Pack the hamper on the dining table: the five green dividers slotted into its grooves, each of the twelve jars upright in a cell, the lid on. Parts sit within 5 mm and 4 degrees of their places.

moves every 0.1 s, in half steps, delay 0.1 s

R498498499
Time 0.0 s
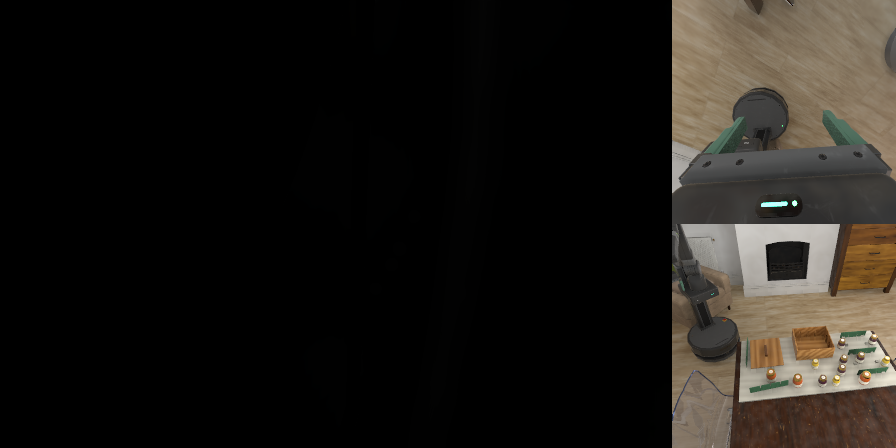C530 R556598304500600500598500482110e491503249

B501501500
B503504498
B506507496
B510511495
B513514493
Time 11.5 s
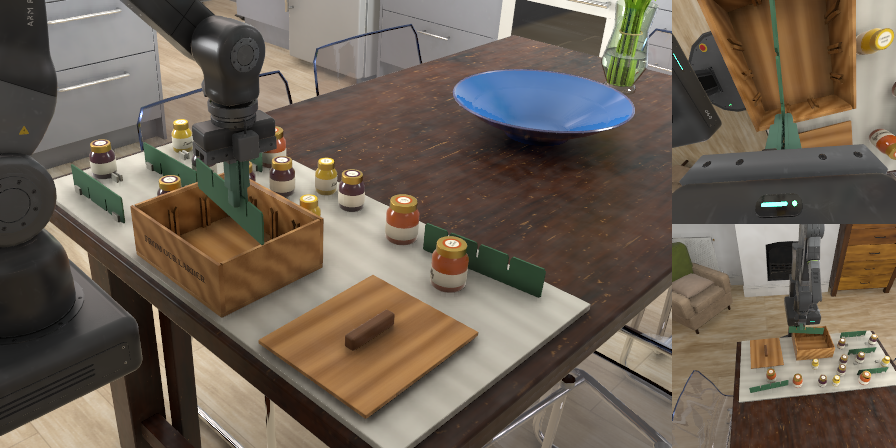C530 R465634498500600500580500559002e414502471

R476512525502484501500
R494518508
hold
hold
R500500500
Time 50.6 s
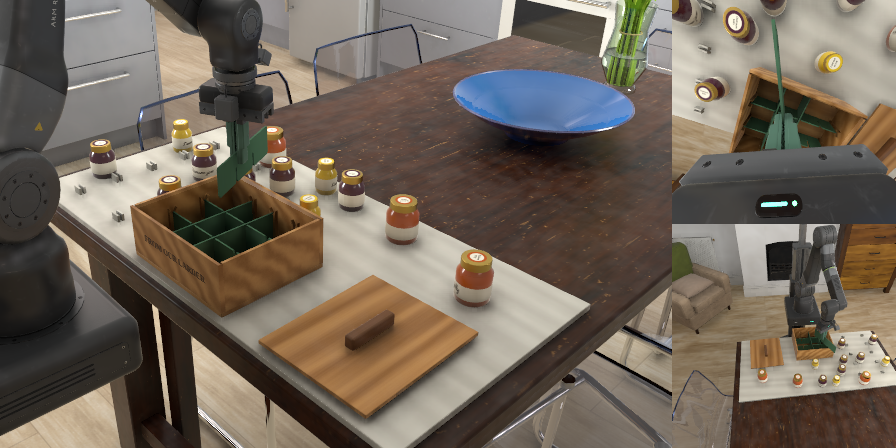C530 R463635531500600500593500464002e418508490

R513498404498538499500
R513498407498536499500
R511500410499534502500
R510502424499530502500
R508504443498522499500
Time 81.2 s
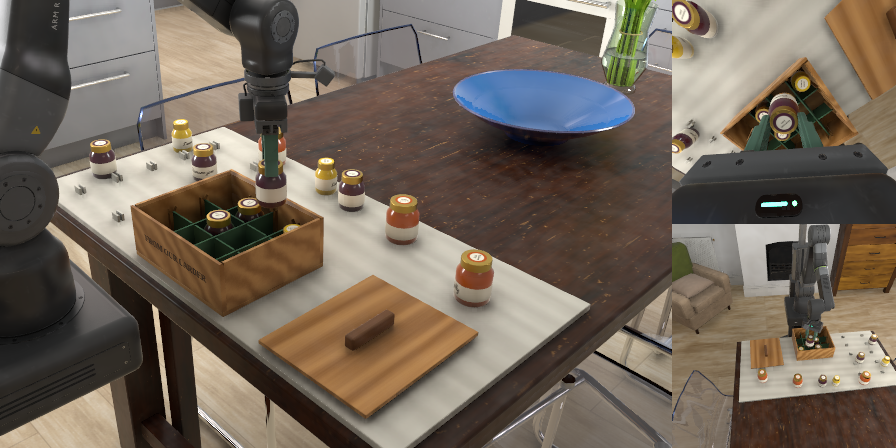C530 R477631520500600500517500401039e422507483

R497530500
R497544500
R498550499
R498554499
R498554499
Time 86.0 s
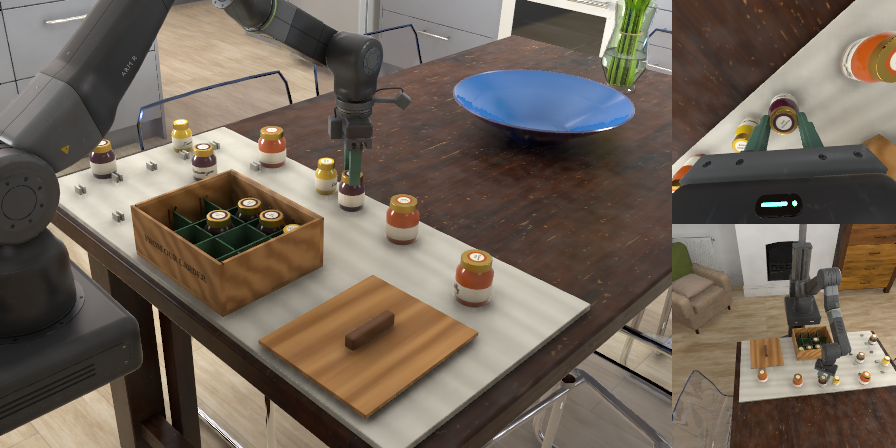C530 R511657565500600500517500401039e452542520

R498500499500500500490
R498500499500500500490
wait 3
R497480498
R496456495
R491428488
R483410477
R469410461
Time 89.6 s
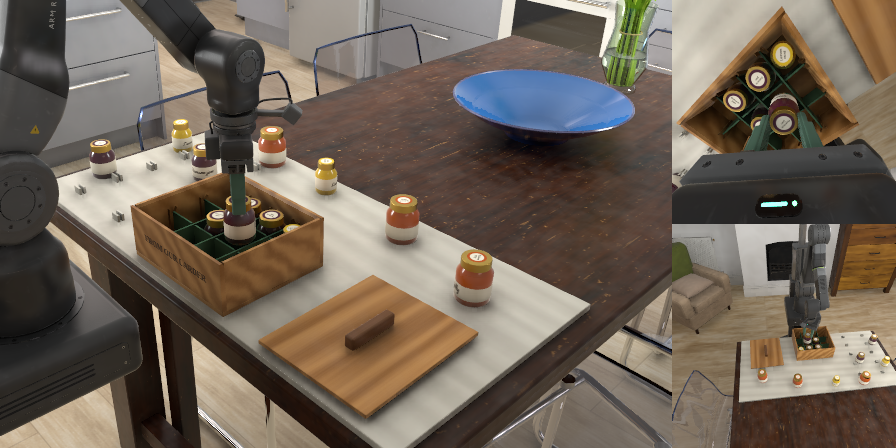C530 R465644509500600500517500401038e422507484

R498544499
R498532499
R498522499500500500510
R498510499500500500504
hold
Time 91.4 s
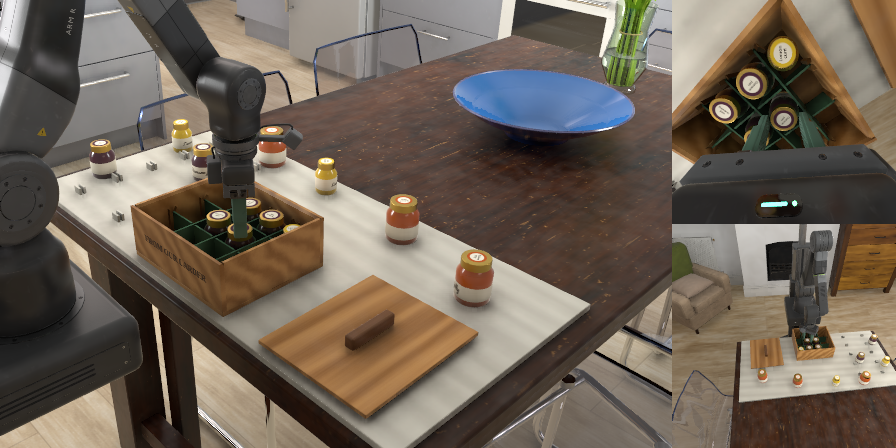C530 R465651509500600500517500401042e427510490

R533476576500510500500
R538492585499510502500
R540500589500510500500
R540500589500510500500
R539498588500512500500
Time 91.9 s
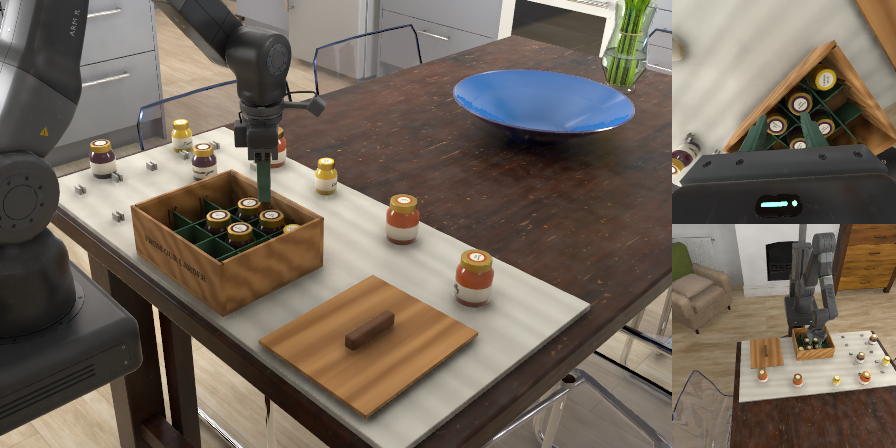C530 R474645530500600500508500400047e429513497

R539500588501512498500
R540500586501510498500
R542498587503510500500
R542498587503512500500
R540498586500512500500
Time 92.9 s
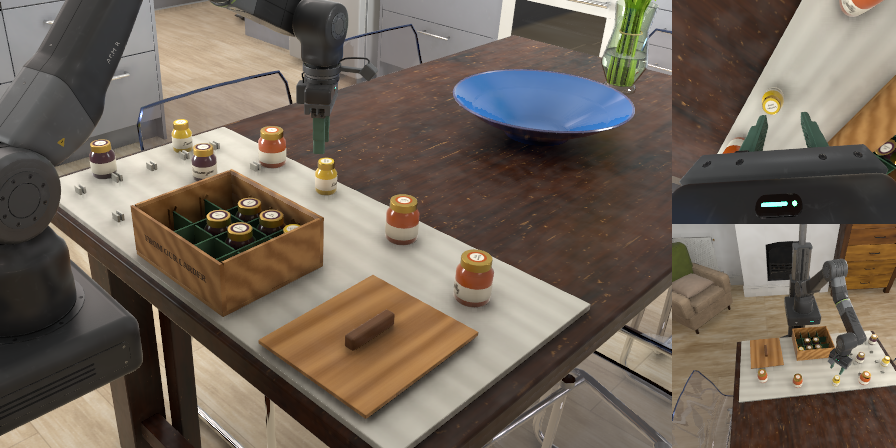C530 R497646577500600500487500401047e441536522

R502516507
R498512499500500500500
hold
hold
R497518498
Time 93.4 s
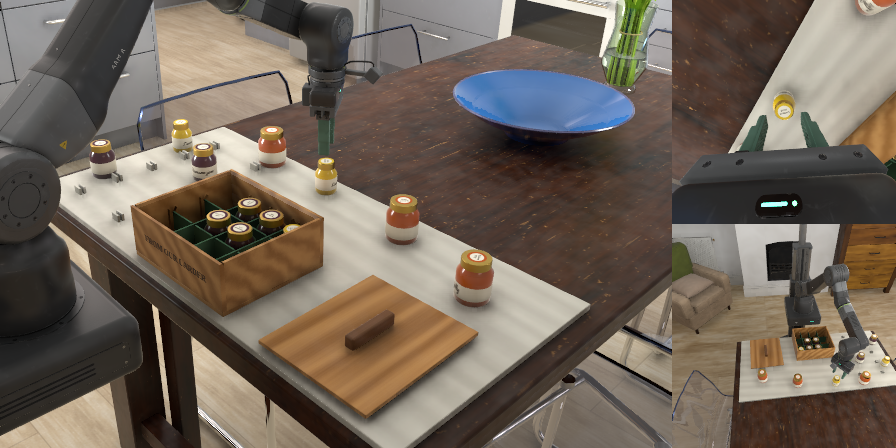C530 R498649581500600500486500401047e443540525

R496538499
R496542499
R498532499500500500460
R500516497501500498460
R500506497501500498460
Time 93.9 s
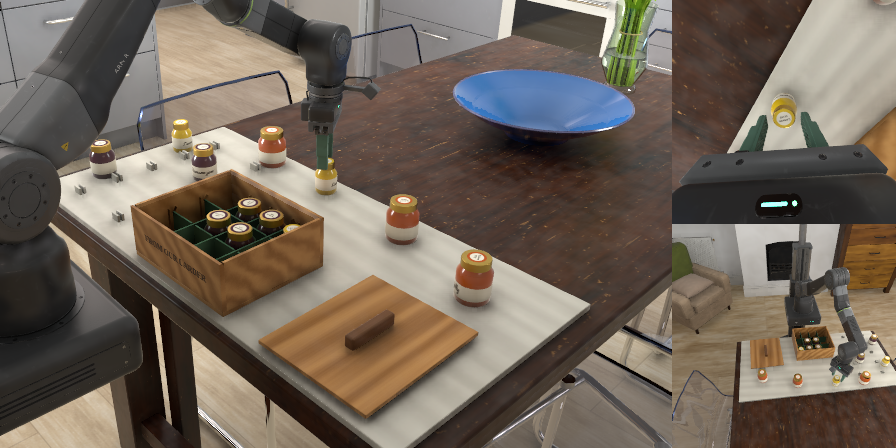C530 R498657581500600500486500401047e444544528

hold
R500498500500500500460
R500498500500500500490
R498498499500500500490
R500498497500500500490
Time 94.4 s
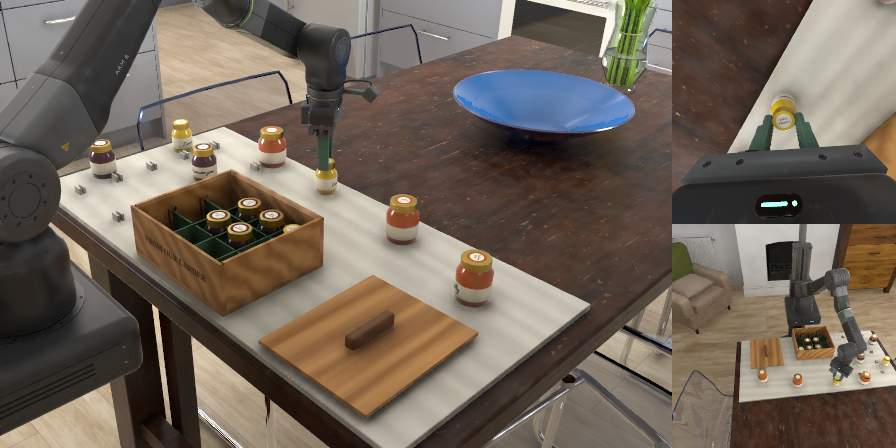C530 R498658581500600500486500401031e444544528

hold
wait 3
R500478497
R498456493
R495428484500502500500
R492410471
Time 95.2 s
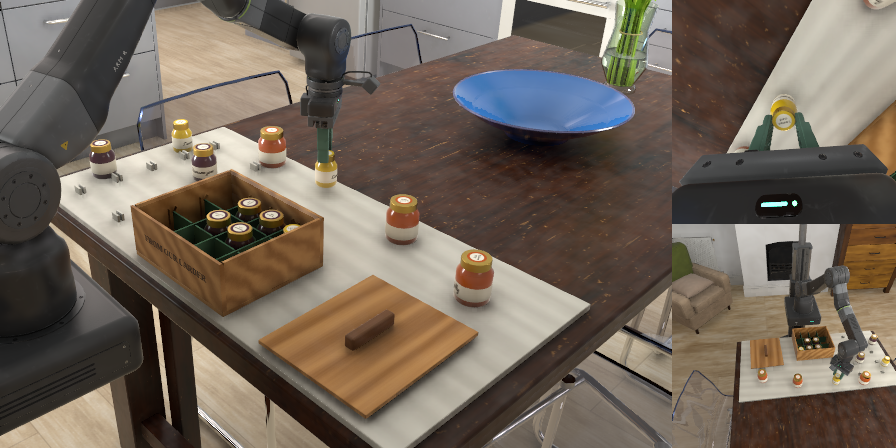C530 R497652580500600500486500401031e443541526

R486412452502504501500
R481424435500508500500
R480442421500510500500
R477458412499510502500
R473472404499508502500
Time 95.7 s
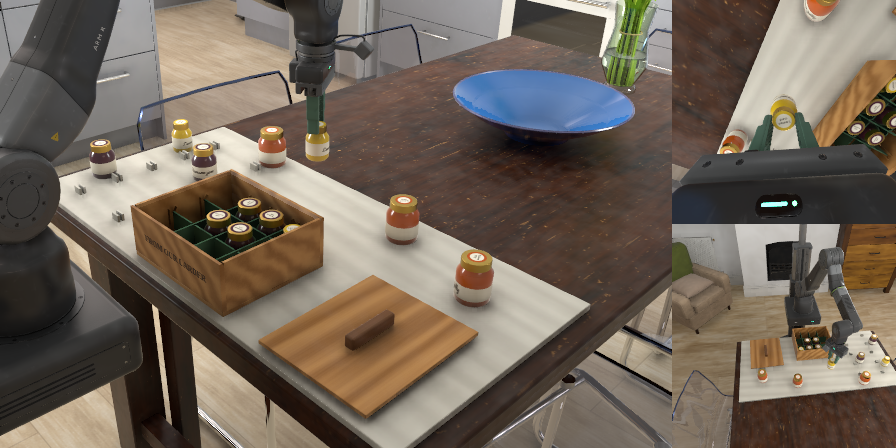C530 R493632564500600501479501402031e436525512

R471484403500510500500
R473492401500510500500
R473496401498510499500
R473498401498510499500
R471498403499510502500
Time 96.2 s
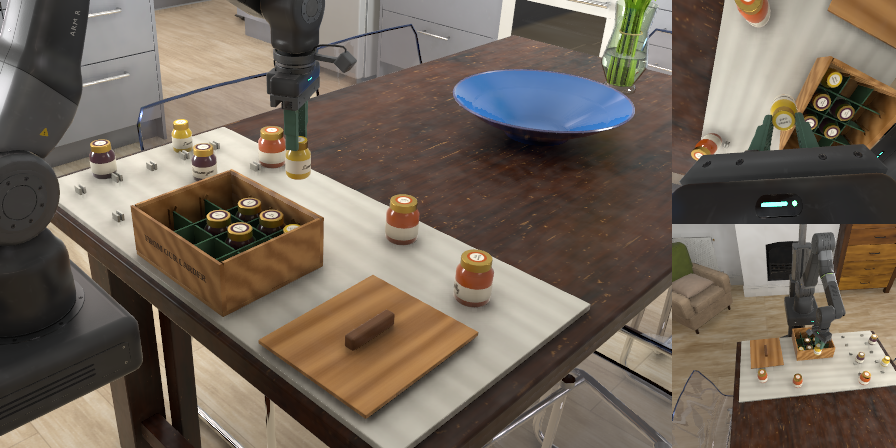C530 R485629537501600500470501405031e429512494

R473498401499510502500
R473498401500510500500
R471498403500510500500
R472498405500510500500
R477500422498508499500
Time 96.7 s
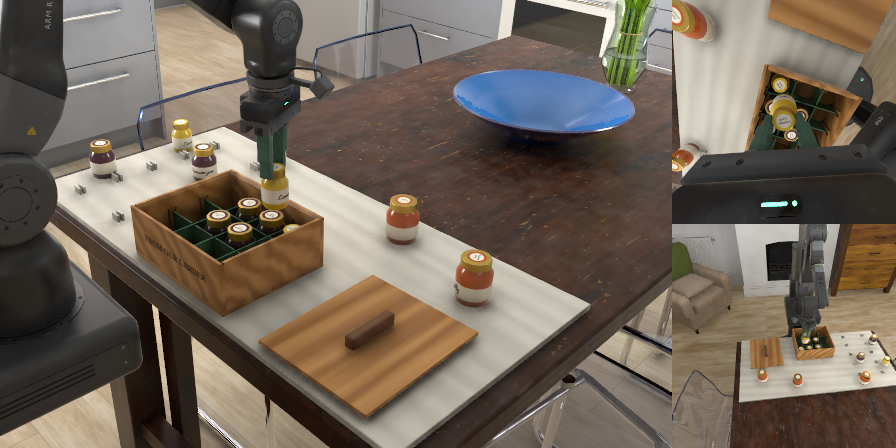C530 R478629510500600501461501408031e421505479

R484502442497506500500
R492510468499504502500
R497516490
R500512500
hold
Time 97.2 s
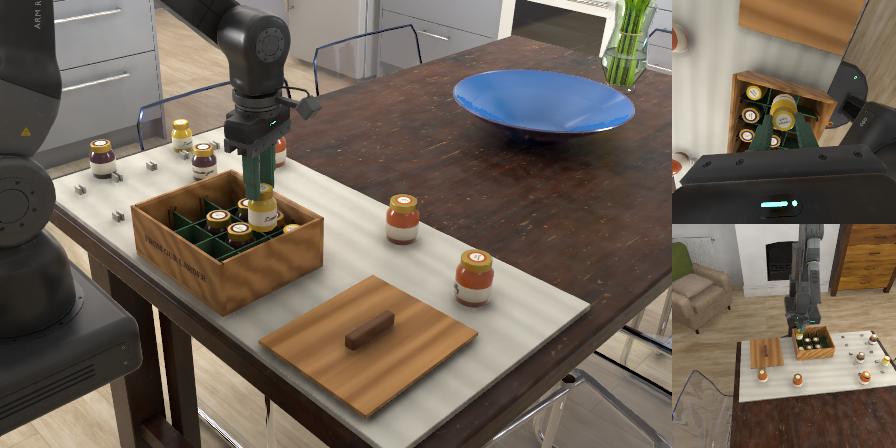C530 R475631499500600500457500410031e419503473

hold
hold
R494510501
R492526504
R495542504
R497550500
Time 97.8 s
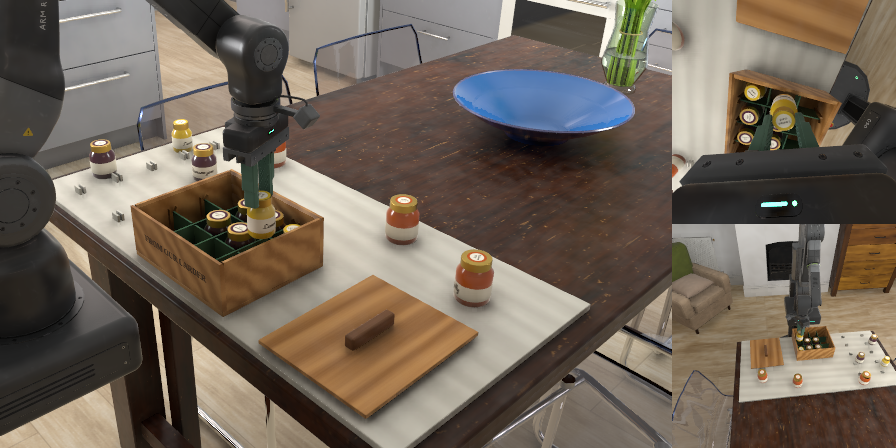C530 R474636500500600500457500410031e421504475

R498556499
R498556499
R498552499
R498546499
R498534499
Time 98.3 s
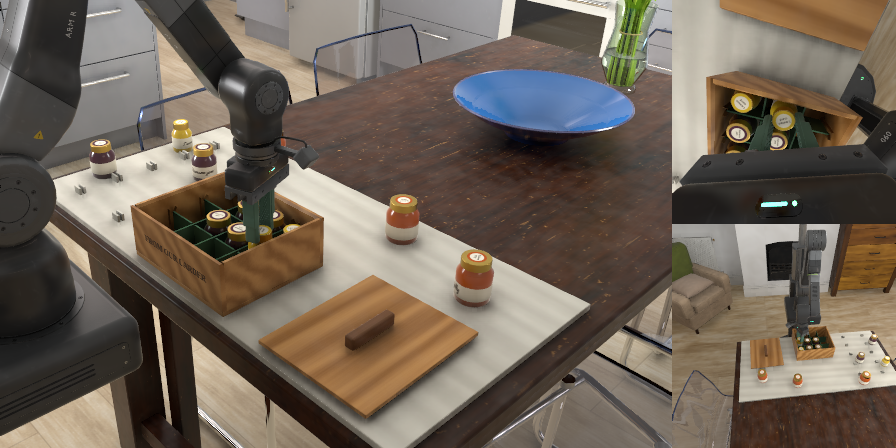C530 R474651500500600500457500410031e432510485

R498522499500500500510
R498510499500500500504
hold
hold
hold
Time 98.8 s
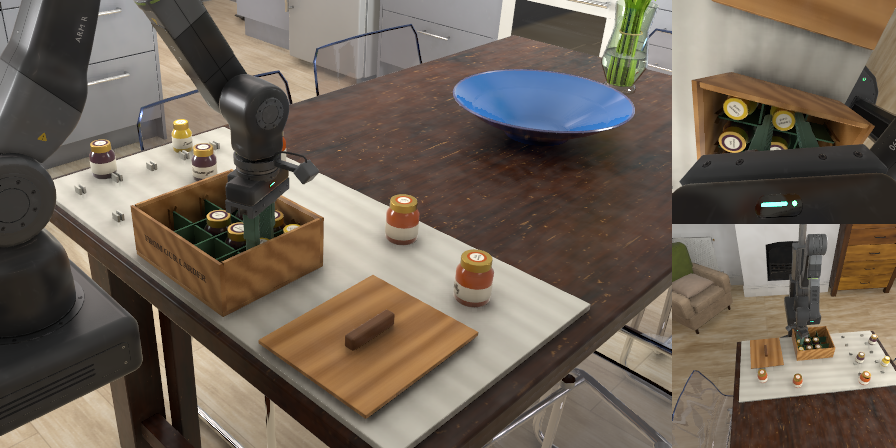C530 R474656500500600500457500410038e436513489

hold
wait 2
R498480499
R500458500498500499528
R502432501498498499500
R511416506500494500500
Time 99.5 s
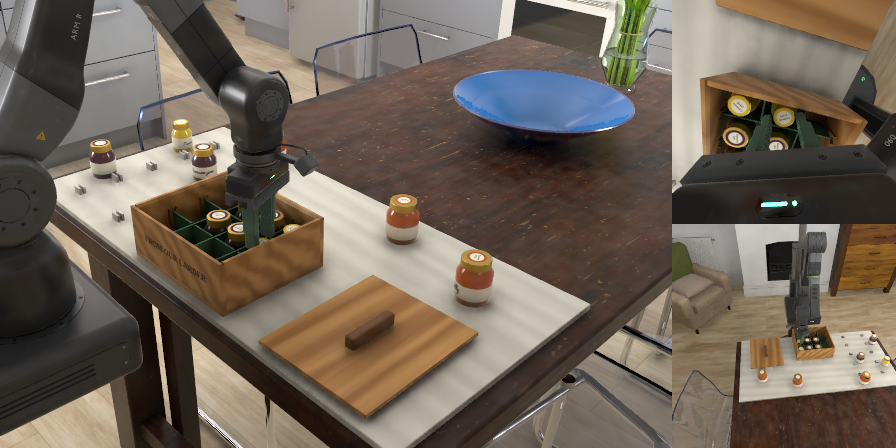C530 R474651500500600500457500410035e433511486

R537432524500482500500
R564460541500468500500
R580484551500460500500
R584496552500458500500
R583500553500460500500
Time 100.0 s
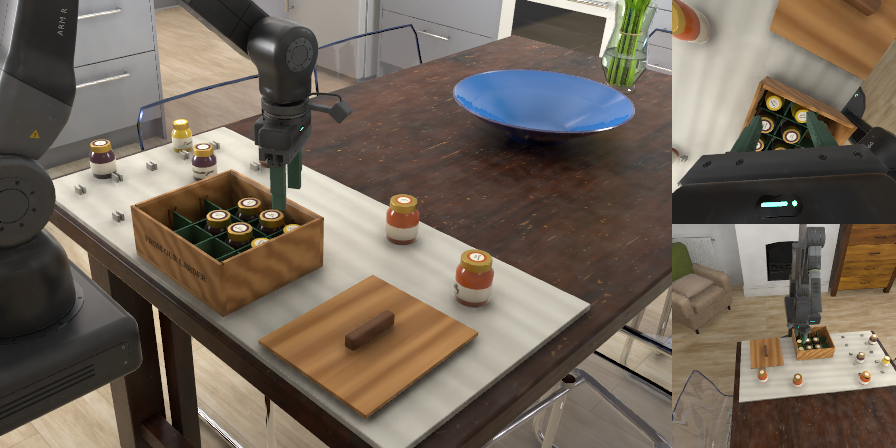C530 R487637508500600500478500402063e430509482

R583500553500460500500
R581500552500458500500
R581500552501458498500
R581502552501458498500
R581506552500460500500
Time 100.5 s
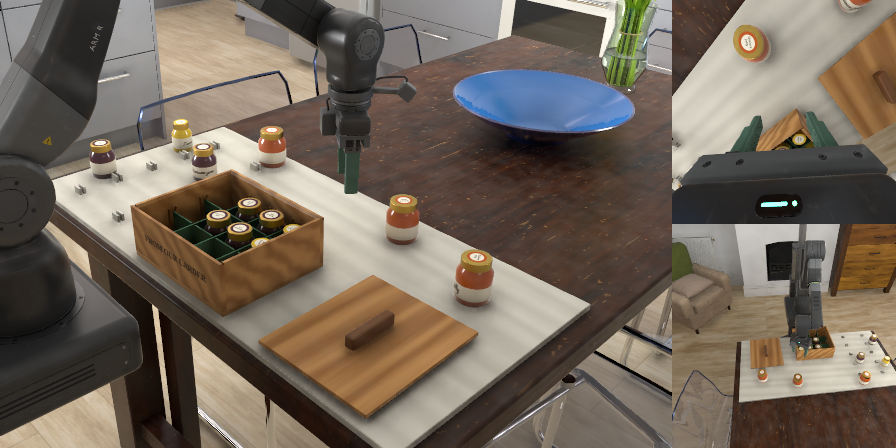C530 R510637523500600500518500402063e445519493

R580514551500462500500
R570526546501464498500
R548536532501474498500
R527540518501486498500
R511532506501494498500
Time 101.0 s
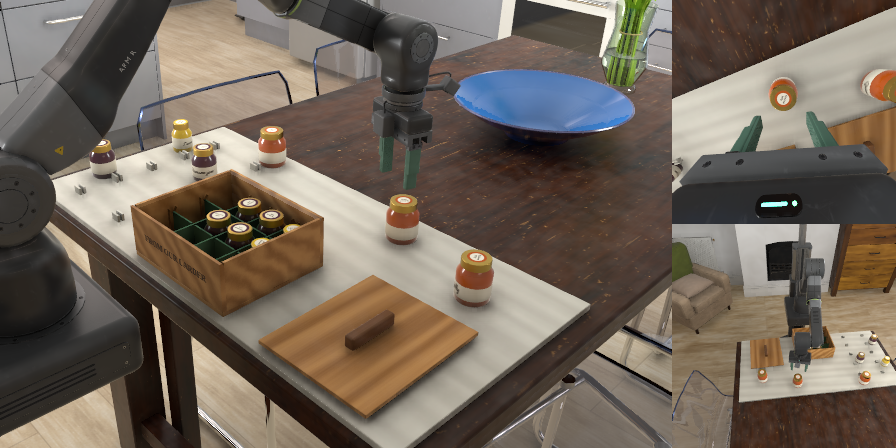C530 R530643535499600500550500413063e460534502

R502522501
R498512499
hold
hold
hold
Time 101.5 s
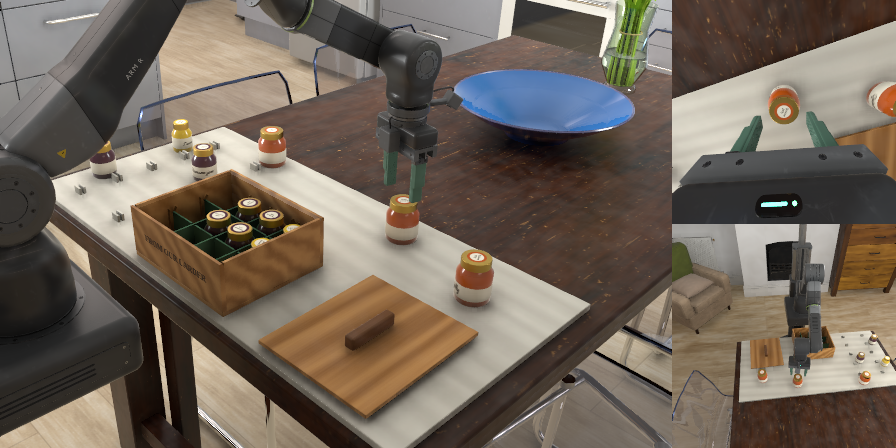C530 R532649536500600500553500415063e462537504

hold
R500514500
R502530501
R502532501
R500524500500500500460
R498512499500500500460
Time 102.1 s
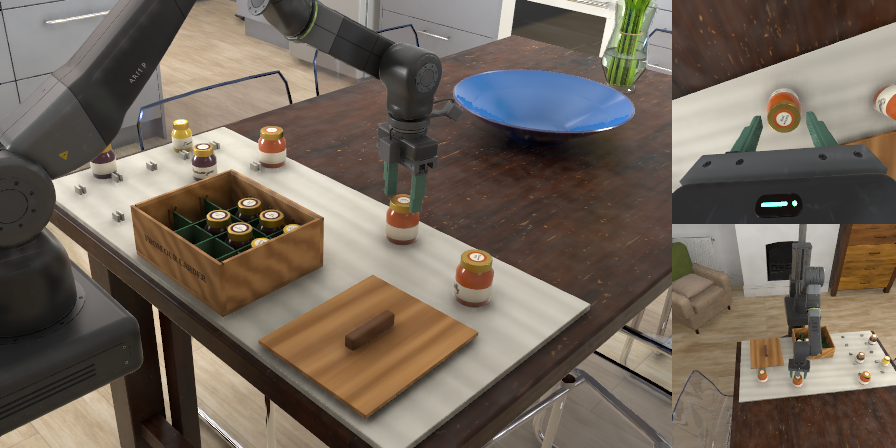C530 R532654537500600500552500415063e464540505

R498504499500500500460
hold
R498500499
R498500499501500498460
R498500499500500500490
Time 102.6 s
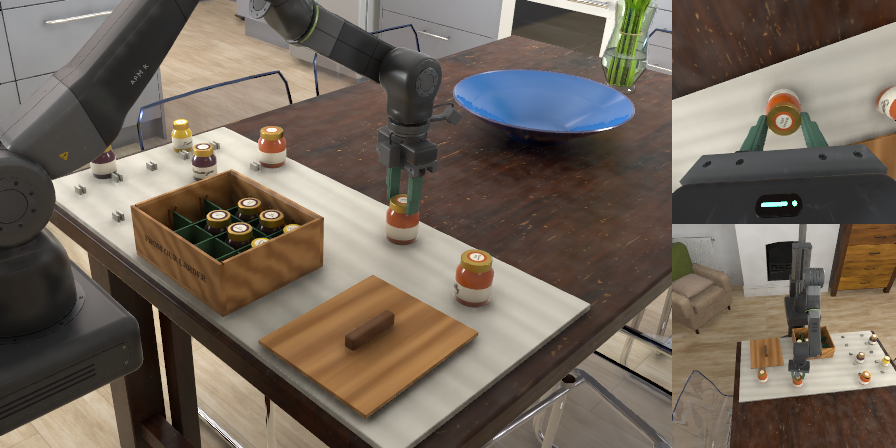C530 R532656536500600500552500415047e465541506

R498500499500500500490
R498500499500500500490
hold
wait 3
R498480499
R496456499500498500500
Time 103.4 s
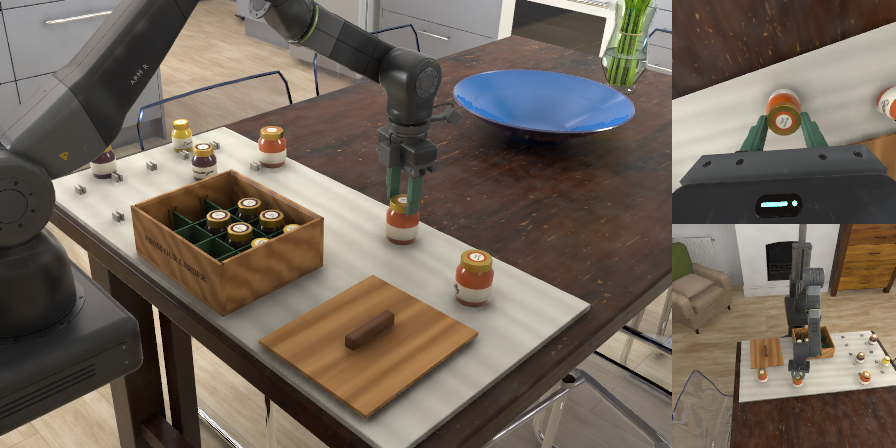C530 R532656536500600500552500415046e465541506

R484428501501494498500
R470410503501490498500
R452410501500482500500
R436422501500476500500
R422440503500472500500
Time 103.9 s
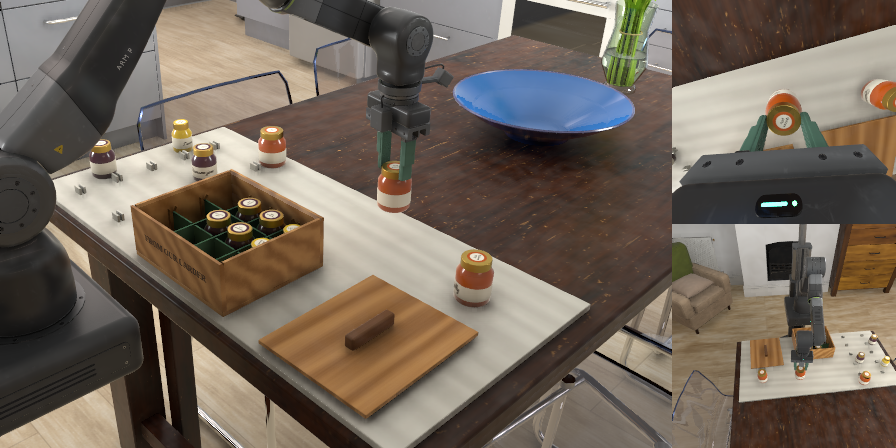C530 R526637537500600500560500420046e455530501

R414454504500468500500
R409470504500466500500
R409482504500464500500
R409490504499464502500
R410494502499466502500
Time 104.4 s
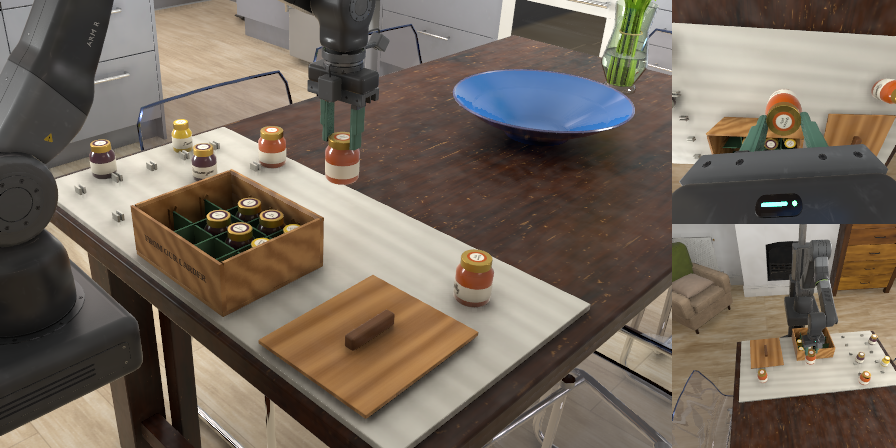C530 R503627538500600500581500442046e438516496

R409496501500466500500
R408496502500466500500
R409498504500466500500
R410498502502466501500
R410496502502466501500
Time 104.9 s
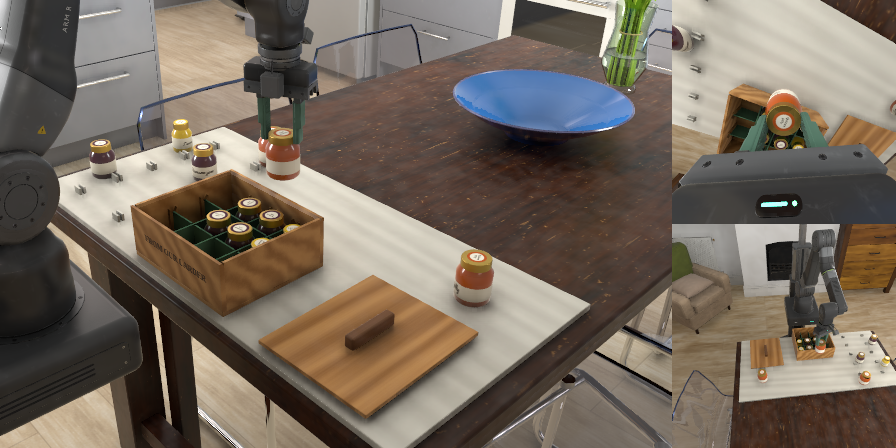C530 R478627539500600500596499472046e423510492

R413496502500468500500
R429500501500474500500
R447502500499480502500
R473510499
R493516500
